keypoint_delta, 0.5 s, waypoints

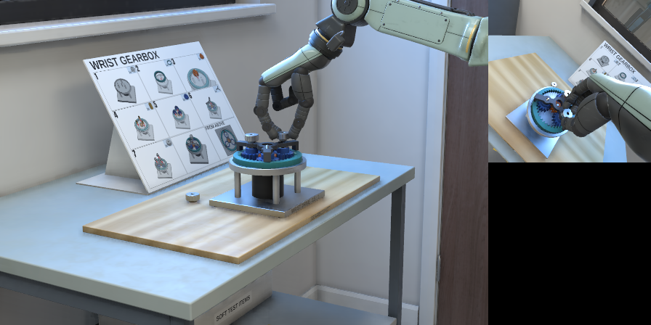R 70 304 1487, -1 100 0, -94 -1 33, 16, tips 19 39 148, 31 74 149, 8 74 149, -13 50 70. Camera 451, 0 24 97, 100 2 0

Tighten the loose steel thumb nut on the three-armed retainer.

R498500498481500499521500506t502520494i498490497m500492496r500501498
